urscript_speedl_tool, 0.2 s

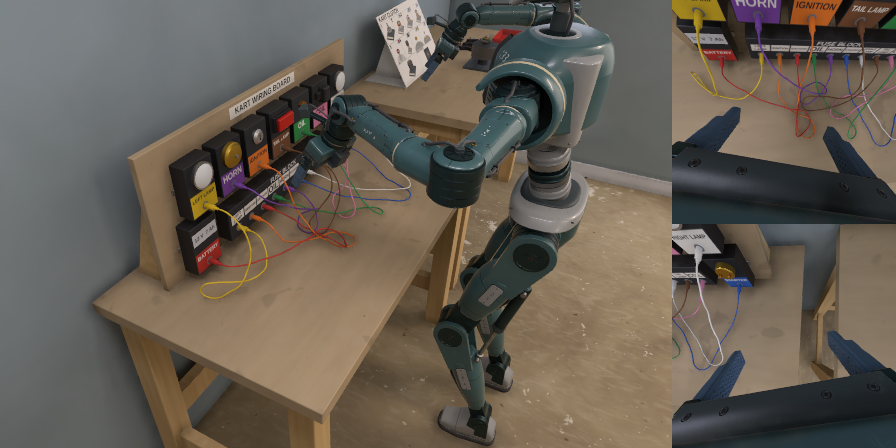R 300 602 1684, -49 86 12, 23 -1 97, 110. L -51 608 1037, -37 87 33, 68 1 74, 110. Base. Camera 882, 0 59 81, 100 1 0

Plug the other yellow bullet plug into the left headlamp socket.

halt
